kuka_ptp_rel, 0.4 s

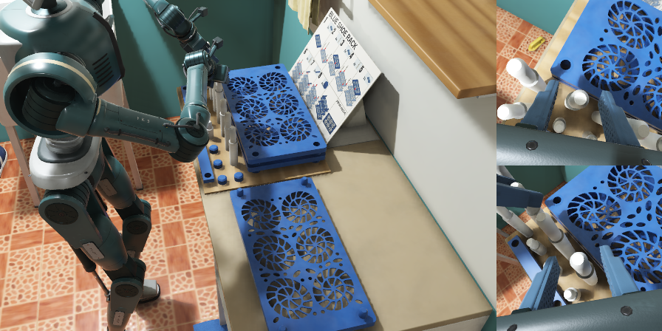R joints 59 -4 -83 87 -138 54 24, 400 246 183, 26 66 -71, 93 -37 0, 48. L joints 85 89 -112 135 -147 66 88, 382 387 180, 52 24 -82, 41 -91 -1, 48. Torso joints 488. Base. Camera 390 -1112 1086, 5 73 -69, 100 -8 -1

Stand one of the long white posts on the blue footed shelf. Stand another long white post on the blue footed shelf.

R: PTP_REL {A1 -1.84, A2 -0.09, A3 -1.17, A4 -2.09, A5 -1.26, A6 -2.40, A7 -0.72}
R: GRIP(30.3)
L: PTP_REL {A1 -2.56, A2 -1.65, A3 -1.43, A4 -1.66, A5 -3.66, A6 -1.65, A7 3.10}
L: GRIP(29.7)
